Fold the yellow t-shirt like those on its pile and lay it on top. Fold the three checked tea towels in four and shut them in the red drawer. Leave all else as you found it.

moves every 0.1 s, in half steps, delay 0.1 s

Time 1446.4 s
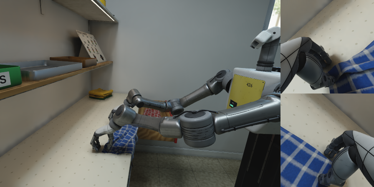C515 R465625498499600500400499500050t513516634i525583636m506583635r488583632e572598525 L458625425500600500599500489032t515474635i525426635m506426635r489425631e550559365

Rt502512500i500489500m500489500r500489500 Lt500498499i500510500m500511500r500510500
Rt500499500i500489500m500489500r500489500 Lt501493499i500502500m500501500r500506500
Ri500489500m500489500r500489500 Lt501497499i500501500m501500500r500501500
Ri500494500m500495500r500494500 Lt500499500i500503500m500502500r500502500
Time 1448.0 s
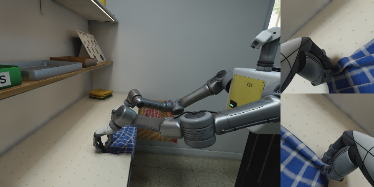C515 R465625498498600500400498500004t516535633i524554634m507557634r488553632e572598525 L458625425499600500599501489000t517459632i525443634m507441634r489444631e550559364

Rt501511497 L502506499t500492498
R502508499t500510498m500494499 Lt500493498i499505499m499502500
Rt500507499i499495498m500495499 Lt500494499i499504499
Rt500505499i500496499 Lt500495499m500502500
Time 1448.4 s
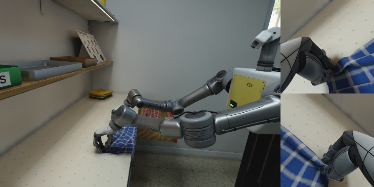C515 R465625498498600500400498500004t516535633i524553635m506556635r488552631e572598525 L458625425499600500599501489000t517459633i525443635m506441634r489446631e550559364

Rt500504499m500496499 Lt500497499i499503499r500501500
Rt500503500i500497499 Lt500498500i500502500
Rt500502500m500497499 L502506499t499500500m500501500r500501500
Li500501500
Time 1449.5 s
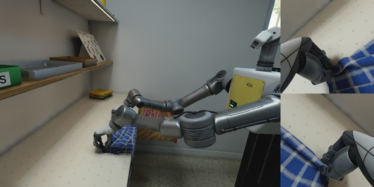C515 R465625498498600500400498500004t516534634i525553635m506555636r488552631e572598525 L457625425499600500599501489001t517460633i525443635m507442635r489447631e550559364

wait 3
Rt500504499i499497499m500496499 Lt500498500i500502500m500501500
Rt501508498i499494498m500495498 Lt500494498i499504498m500502499
Rt501511497i498493497m500494498 Lt501491497i499506498m500504499r500501500
Rt501512497i498493497 Lt501491497
Rt501512497 Lt501491498
Rt501512497 Lt501491498i499506498
Rt501512497 Lt501490497
Rt501511497 Lt501490497i498507498
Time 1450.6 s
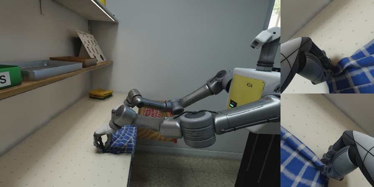C515 R465625498498600500400498500003t516534634i525553635m507555636r488552631e572598525 L457625425499600500599501489000t517459634i525444636m507443635r489448631e550559365

Rt501511497 Lt501490497m499504498
Rt501511497 Lt501490497i498507497
Rt501511497 L504506498t501489496i499507497m500504498
R502506499t501511497 L504504498t501489496
R502500499t501511497 L504498500t501490497
R501492497t501512497 L504490500t501490497
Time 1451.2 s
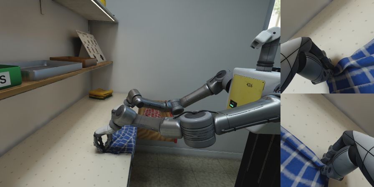C515 R465625498498600500400498500003t516534634i525553635m507555636r488552631e572598525 L458625425499600500599501489000t517459634i525444636m507443635r489448631e550559364

R499482498t501512497 L504480500t501490497
R499474498t501511497 L506470499t501490497
R498468496t501511497i498493497m499494497 L509466500t501490497
R497468497t501511497 L507468501t501490497
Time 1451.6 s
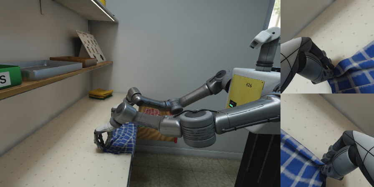C515 R464622497499600500400499500001t516536634i524551635m507554636r488552631e571597525 L458621426499600500599501489000t517459634i525444636m507443635r489448631e550557363

R497470497t501511497 L505472502t501490497
R497476499t501511497i499494498m500495498 L504478500t501490497m499504499
R499482498t501511497 L506482499t501490497
R501488497t501511497 L504488498t501490497
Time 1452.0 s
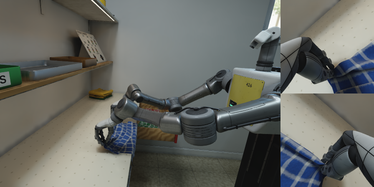C515 R463616497499600500400499500000t516536634i525551635m507553636r488552631e569594525 L459616426499600500599501489000t517458634i525444636m507444635r489448631e549554361

Rt501512497m499494498 Lt501490496i498508497
R502496499t501512497i498494498 Lt501490496
Rt501512497 Lt501490496
Rt501513497m500495497 Lt501489497
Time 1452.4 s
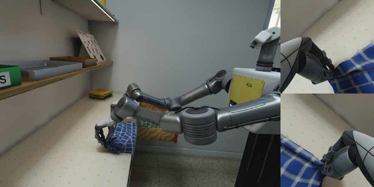C515 R463615497499600500400499500000t516535634i525551635m506552637r488552631e568594525 L459615426499600500599501489000t517459634i525444635m506444635r489448631e549554361

Rt501513497 L504498498t501489497
Rt501512497 Lt501489497
Rt501512496 Lt501489496
Rt501512496 Lt501489496
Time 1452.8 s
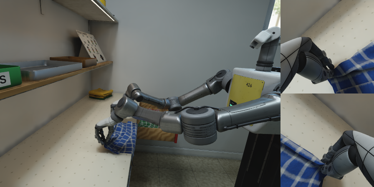C515 R463615497499600500400499500000t516536634i525551635m507553637r488552631e568594525 L459615426499600500599501489000t517459634i525444636m506444635r489448631e549554361

Rt501512496 Lt501489496
Rt501512496 Lt501489496
Rt501512496 Lt501489496
Rt501512496 Lt501489496
Rt501512496 Lt501489496
Rt501512497 Lt501489497
Rt501512497 Lt501489497
R504496498t501513497 L504496498t501489496
R505488498501500502500t501512496 L507490497500498504500t501489496
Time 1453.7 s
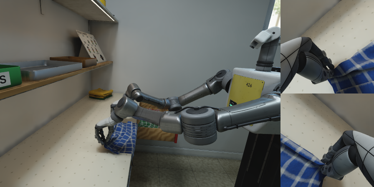C515 R463615497499600500400499500000t516536634i525551635m507553636r488552631e568594525 L459615426499600500599501489000t517459634i525444636m506444635r489448631e549554361

R509480496501502506500t501512496 L513480494501498506500t501489496
R515472493500502509500t501512496 L519472494501498508500t501489496
R517466490501502511500t501512496 L522466490501496511500t501489496
R521462488501502511500t501512497 L525464488501496513500t501489496e507488466
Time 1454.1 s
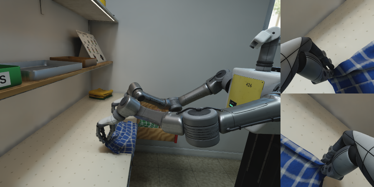C515 R465612496495600500400495501000t516536634i525551635m507553636r488552631e570595526 L461611425495600500599505491000t517459634i525444636m506444635r489448631e550553357

R523460487501502511500t501512497 L526462486501496513500t501489496e507490466
R523462487501502513500t501512497 L526462486501496513500t501489497e508496470
R525464487501502513500t501512496 L528464485501496513500t501489497
R527464488501502513500t501512496 L531466486501496511500t501489496
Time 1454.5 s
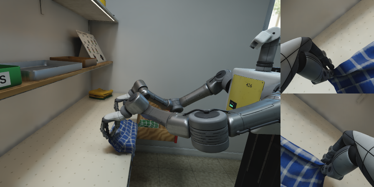C515 R469604494486599501401486503000t516536634i525551635m507553636r488552631e572597527 L466604422485599501599515494000t517459634i525444636m506444635r489448631e552552348

R528466485501502511500t501512496 L531468486501496511500t501489496
R528468485501500511500t501512496 L531468486501498511500t501489496
R528468485501500511500t501512497 L531468481501500511500t501489496
R530466484501500511500t501512497 L532468483501502511500t501489496
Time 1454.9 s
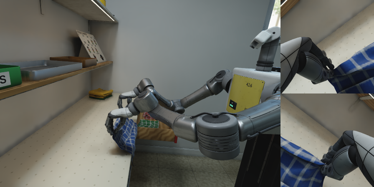C515 R473597491478597501403478504000t516536634i525551635m507553636r488552631e575600527 L471597420477597501597523497000t517459634i525444636m506444635r489448631e555551341

R534466482501500511500t501512497 L534468482501500511500t501489496
R536468482501500511500t501512496 L534470482501500511500t501489497e512490473
R536470482501500511500t501512496 L536470482501500511500t501489497
R535472480501500511500t501512496 L536470482501500511500t501489496
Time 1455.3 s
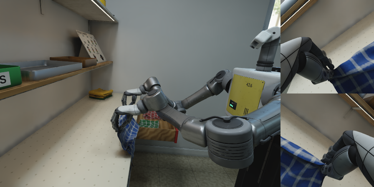C515 R480589488468595502405468504000t516536634i525551635m507553636r488552631e578602527 L478590416467595502594533497000t517459634i525444636m506444635r489448631e558550333

R537472479501500511500t501512497 L535472480501500511500t501489496
R537474481501500511500t501512497 L535474480501500511500t501489496
R537476481501500511500t501512497e509508500 L537478481501500511500t501489496
R537480479501500511500t501512496 L537480481499500512500t501489496
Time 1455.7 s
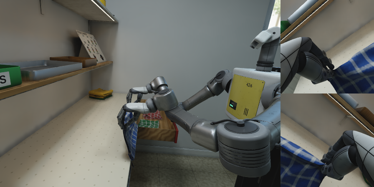C515 R488584483460592502408460504000t516536634i525551635m507553636r488552631e580605526 L485583412459591502591541497000t517459634i525444636m506444635r489448631e562550326

R537482479501500511500t501512496 L537484481498500510500t501489496
R538486478500500509500t501512496 L538486476500500509500t501489497
R538486478501500508500t501512497 L538486478501500508500t501489497e521498473
R538488478501498506500t501512497 L538488476501500506500t501489496
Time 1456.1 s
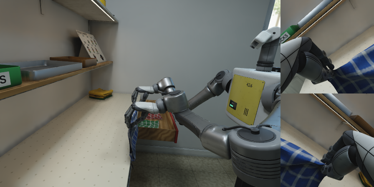C515 R495580479453588502412453504000t516536634i525551635m507553636r488552631e583608525 L493580407452588502588548496000t517459634i525444636m506444635r489448631e567551320

R538488478501500506500t501512497 L538490476501500506500t501489496
R539490475501500506500t501512496 L538490478501500506500t501489496m500504498
R539492475501500506500t501512496 L539492475499500507500t501489496
R536494477501500506500t501512496 L536494477498500505500t501489496
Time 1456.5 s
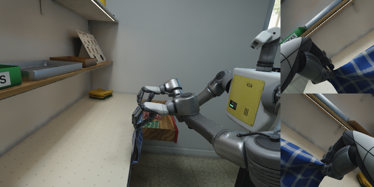C515 R503577474448585503415448503000t516536634i525551635m507553636r488552631e585610522 L501577402447585503585553497000t517459634i525444636m506444635r489448631e573551314

R531494481500500504500t501512496 L530496480500498504500t501489496e520496480
R522496486499500503500t501512497 L523496487t501489496
R516498491t501512497 L516496493499500503500t501489496
Rt501512497 Lt501489496
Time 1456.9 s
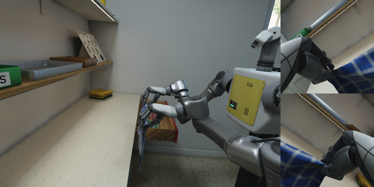C515 R509576469445583503417444503000t516536634i525551635m507553636r488552631e587612519 L507576397444583502583556497000t517459634i525444636m506445635r489448631e577550309

Rt501512496 Lt501489496
Rt501512496 L503498501t501489497
R503498501t501512496 L503498501t501489497
Rt501512496 Lt501489497
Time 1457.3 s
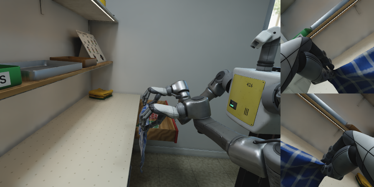C515 R510576469445583503417445503000t516536634i525551635m507553636r488552631e587613519 L508576397444583502583556497000t517459634i525444636m506445635r489448631e578550309

Rt501512497 Lt501489496
Rt501512497 Lt501489496
R502498504501500502500t501512497 L502498504t501489496
Rt501512496 Lt501489496
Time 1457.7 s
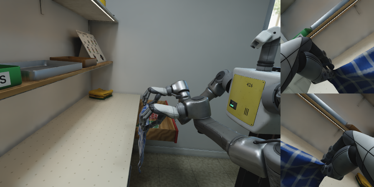C515 R510576469445583503417445503000t516536634i525551635m507553636r488552631e587613519 L508576397444583502583556497000t517459634i525444636m506444635r489448631e578550309

Rt501512496 Lt501489496
R503500501t501512496 Lt501489496
Rt501512497 Lt501489496
R503498501t501512497 Lt501489496
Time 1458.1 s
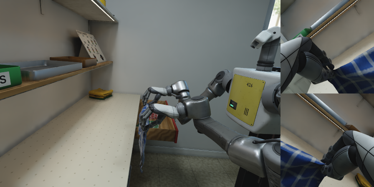C515 R510576469444583503417444503000t516536634i525551635m507553636r488552631e587613519 L508576397444583502583556497000t517459634i525444636m506445635r489448631e578550309

Rt501512497 Lt501489496
Rt501512496 Lt501489497
Rt501512496 Lt501489497
Rt501512496 Lt501489497
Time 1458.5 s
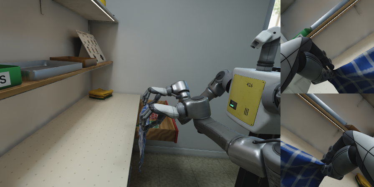C515 R510576469444583503417444503000t516536634i525551635m507553636r488552631e587613519 L508576397444583502583556497000t517459634i525444636m506445635r489448631e578550309

Rt501512496 Lt501489496
Rt501512497 Lt501489496
Rt501512497 Lt501489496
Rt501512497 Lt501489496
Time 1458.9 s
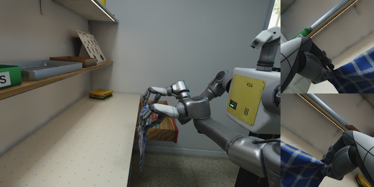C515 R510576469444583503417444503000t516536634i525551635m507553636r488552631e587613519 L508576397444583502583556497000t517459634i525444636m506444635r489448631e578550309

Rt501512496 Lt501489496
Rt501512496 Lt501489496
Rt501512496 Lt501489496
R501500502t501512496 L500498500t501489496
R496506502499500498500t501512497 L496500500t501489496
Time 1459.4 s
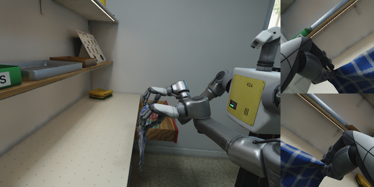C515 R510576469444583503417444503000t516536634i525551635m507553636r488552631e587613519 L508576397444583502583556497000t517459634i525444636m506445635r489448631e578550309

R490512502t501512497 L489502501501500497500t501489496
R483516501498500496500t501512497e498498510 L481504502500500496500t501489497
R477518502498498496500t501512496e497496508 L475504503500500496500t501489497
R472518502498498496500t501512496e495496502 L470504503500500496500t501489497
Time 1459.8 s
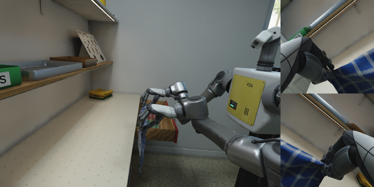C515 R508579469446584502416446503000t516536634i525551635m507553636r488552631e588613520 L505577397445584502584555497000t517459634i525444636m506445635r489448631e577550309

R470514501498500496500t501512496 L468504502500502496500t501489496
R466508502500500496500t501512497 L465506501500500496500t501489496
R463504501500500496500t501512497 L462506500500500496500t501489496
R463504501t501512497 L461506500t501489496e485494516
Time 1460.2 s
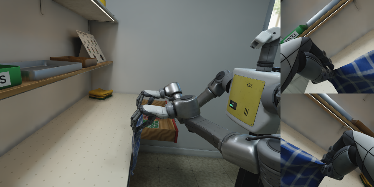C515 R501583469449586502414449503000t516536634i525551635m507553636r488552631e586612520 L498579397449586502586551497000t517459634i525444636m506444635r489448631e575550311

R463504501499500498500t501512496 L461504502501500497500t501489496
R463504501498500496500t501512496 L461504502500500496500t501489496
R463504501498500496500t501512496 L463506501500500496500t501489496
R463504501500500496500t501512496 L463508501t501489496
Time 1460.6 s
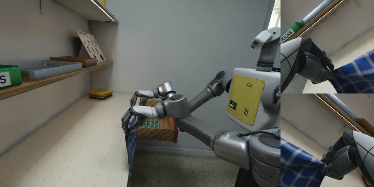C515 R492584469452587501413452504000t516536634i525551635m507553636r488552631e582609519 L488581397452587502587548497000t517459634i525444636m506445635r489448631e572548314

R465508501500500496500t501512497 L463510501501500497500t501489496
R468510502500500496500t501512497 L465512501500500496500t501489497
R468512502498500496500t501512497e485486500 L467512500499500494500t501489497e484496518
R468514502498500496500t501512496 L468514502t501489497e484496518
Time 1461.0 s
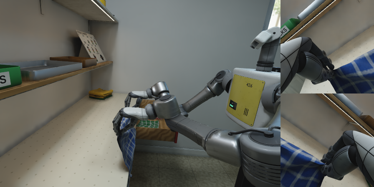C515 R484586469455589502411455503000t516536634i525551635m507553636r488552631e578606517 L480584397455589502589545497000t517459634i525444636m506445635r489448631e569549317

R468516502500500496500t501512496 L466518502500500496500t501489496
R468518502500500496500t501512496 L466520502500500496500t501489496
R470518501500500496500t501512496 L468520502500500496500t501489496
R471520500498500496500t501512497 L470522501500500496500t501489496
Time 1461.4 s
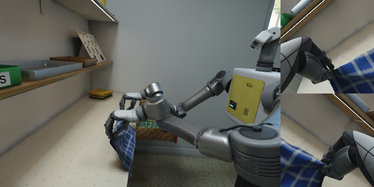C515 R476590469459591502409459504000t516536634i525551635m507553636r488552631e575604517 L472588397458591502591542497000t517459634i525444636m506444635r489448631e566549321

R472522502498500496500t501512497 L471522500500500496500t501489496
R474522501500500496500t501512497 L472524502498500496500t501489496
R474522501500500496500t501512496 L472524502500500496500t501489496
R474524501500498496500t501512496 L474526501499500494500t501489496
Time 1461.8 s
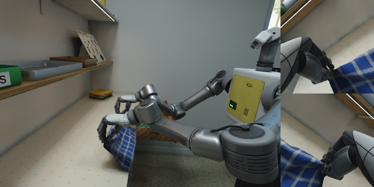C515 R470596469462593501407462504000t516536634i525551635m507553636r488552631e573602515 L465594397462592502592538497000t517459634i525444636m506445635r489448631e563551325

R477526502499500494500t501512496 L473526499499500494500t501489496
R478526501499500494500t501512497 L475526503500500496500t501489497
R478526499500500496500t501512497 L476528500500500496500t501489497e486506526
R478528501500500496500t501512497 L478530501500500496500t501489497
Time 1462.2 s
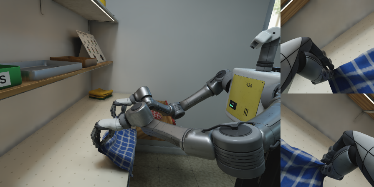C515 R464602469467594501406467504000t516536634i525551635m507553636r488552631e571601513 L459600397467594502594533497000t517459634i525444636m506445635r489448631e561553330

R480528500499500494500t501512496 L478528501500500496500t501489496
R480530500498500495500t501512496 L480532500499500494500t501489496
R482530499498500496500t501512496 L480532500499500494500t501489496
R483530501500500496500t501512496 L480530500500500496500t501489496
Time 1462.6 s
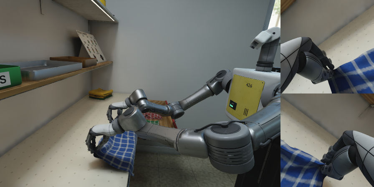C515 R459609469471596501404471504000t516536634i525551635m507553636r488552631e569599511 L454608397471596502596529496000t517459634i525444636m506445635r489448631e558555335

R486530502500500496500t501512497 L483530501498500496500t501489496
R486530502499500494500t501512497 L485532500500500496500t501489496
R487532501499500494500t501512497 L486532502500500496500t501489496
R489528501500500496500t501512496 L487530501500500496500t501489496
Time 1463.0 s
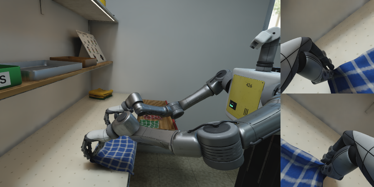C515 R455616469476597501403476504000t516536634i525551635m507553636r488552631e567598509 L450615397475597502597525496000t517459634i525444636m506445635r489448631e556557341

R491524500t501512496e490488493 L489526501498500496500t501489497e490506531
R496518500499500498500t501512496e491490495 L494520501t501489497
R498512501499500498500t501512496 L497510499499498498500t501489497
Rt501512497 L502506499t501489496
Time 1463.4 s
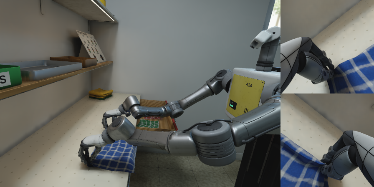C515 R453622469479598501402479504000t516536634i525551635m507553636r488552631e566596508 L447622398478598501598522496000t517459634i525444636m506445635r489448631e555559346

Rt501512497 L503498501500500500500t501489496
Rt501512497 L503498501t501489496
Rt501512497 Lt501489496
Rt501512497 Lt501489496
Rt501512497 Lt501489496
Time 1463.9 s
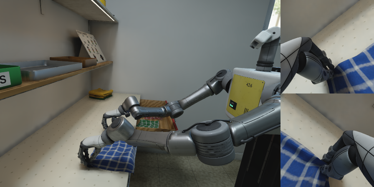C515 R453623469479598500402479504000t516536634i525551635m507554637r488552631e566597507 L447623398479598501598521496000t517459634i525444636m506445635r489448631e555559346

Rt501512497 Lt501489496
Rt501512497 L505496502499500498500t501489497
Rt501512497 L511496499500500496500t501489497
Rt501512497 L515494500499500492500t501489497
Rt501512496 L520494500499500489500t501489496
Rt501512496 L522492501499500487500t501489496
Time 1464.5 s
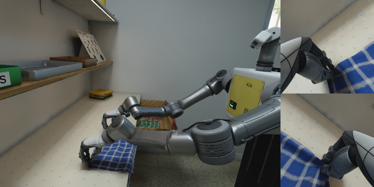C515 R453623469479598500402479504000t516536634i525551635m507554637r488552631e566597507 L448622397482598501598518496000t517459634i525444636m506445635r489448631e555558346

Rt501512496 L524494500498500486500t501489496
Rt501512497 L527498501500500487500t501489496
Rt501512497 L527502501500500487500t501489496
Rt501512497 L525504502499500489500t501489496
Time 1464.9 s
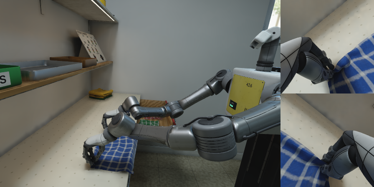C515 R453623469479598500402479504000t516536634i525551635m507554637r488552631e566597507 L454622398492600500600508496000t517459634i525444636m506445635r489448631e554554344

Rt501512496 L522504501499500492500t501489497
Rt501512496 L518506501499500492500t501489497
Rt501512496 L513504500499500494500t501489497
Rt501512497 L509502500t501489496
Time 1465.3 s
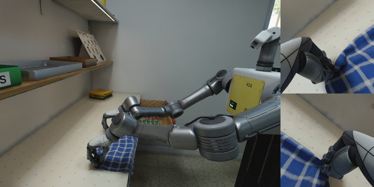C515 R453623469479598500402479504000t516536634i525551635m507554637r488552631e566597507 L458623398499600500600501496000t517459634i525444636m506445635r489448631e554553343

Rt501512497 Lt501489496
Rt501512497 Lt501489496
Rt501512496 Lt501489496
Rt501512496 Lt501489496
Rt501512496 Lt501490497i498507498m500502499r500499500
Rt501512497 L500500500t499499499i500497500m500494500r500490501
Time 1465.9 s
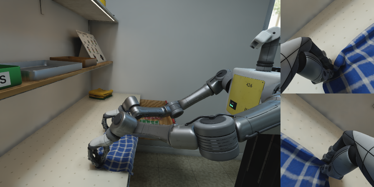C515 R453623469479598500402479504000t516536634i525551635m507554637r488552631e566597507 L459623398500600500600500496000t517459634i525445635m506445635r489448631e554553343

Rt501512497 L499496498t498513500i501480502m500483501r500481501
Rt501512497 L497492499t497520500i501477500m500479501r500473500
Rt501512496 L498490501i499482500m500485500
Rt501512496 L498488501500502500500i499490498m500489499r500490499e493488510
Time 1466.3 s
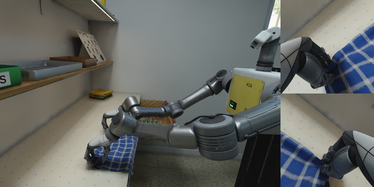C515 R453623469479598500402479504000t516536634i525551635m507554637r488552631e566597507 L458623398500600500600500496031t515473634i526426636m507426636r489425632e554553343

Rt501512496 L498486501i499495499r500496500
Rt501512497 L496486502
Rt501512497 L498488501t500501500r500499500
Rt501512497 L498486501
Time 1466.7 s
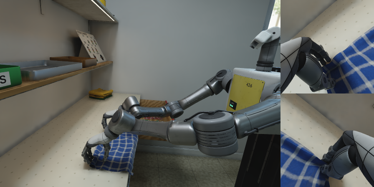C515 R453623469479598500402479504000t516536634i525551635m507554637r488552631e566597507 L457621398500600500600500495044t514479634i525419635m507419635r489418632e554550344

Rt501512497 L498486501500502500500
Rt501512496 L499486503
Rt501512496 L499488503
Rt501512496 L501488502
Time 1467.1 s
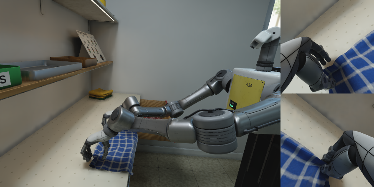C515 R453623469479598500402479504000t516536634i525551635m507554637r488552631e566597507 L457618398500600500600500494045t514480634i525419635m507419635r489418631e553549344

Rt501512497 L501490502
Rt501512497 L500492500
Rt501512497 L501494502
Rt501512496 L503496501
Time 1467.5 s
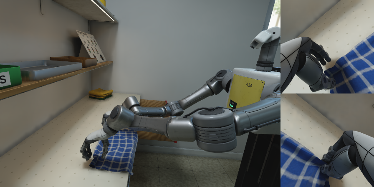C515 R453623469479598500402479504000t516536634i525551635m507554637r488552631e566597507 L456617398500600500600500494045t514480634i525419635m507419635r489418631e553548344

Rt501512496
Rt501512496
Rt501512497
Rt501512497 L500498500t500503500i500497500m500497500r500497500
Rt501512497 L491498500500500504500t499504500i500496500m500496500r500495500
Rt501512496 L480498500500500509500i500496500r500496500
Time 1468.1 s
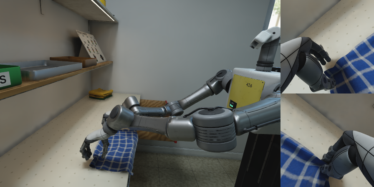C515 R453623469479598500402479504000t516536634i525551635m507554637r488552631e566597507 L456616398500600500600500494048t513481634i525417635m507417635r488417631e553548344

Rt501512496 L473502499501500511500
Rt501512496 L473504499501500513500t500501500
Rt501512497 L478508499501500517500
Rt501512497 L484510499501500517500
